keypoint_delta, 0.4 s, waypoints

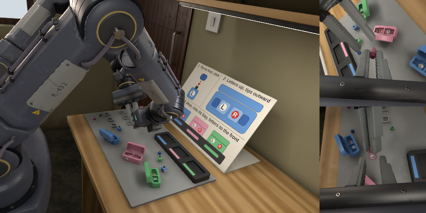R -12 412 704, -34 71 62, 87 0 48, 24. L -31 417 739, 34 71 -62, -87 49 7, 11. Base. Camera 531, 6 43 90, 99 -13 0

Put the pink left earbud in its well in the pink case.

R497507505500499500500499500 L500500499505498499497503500 B500500500
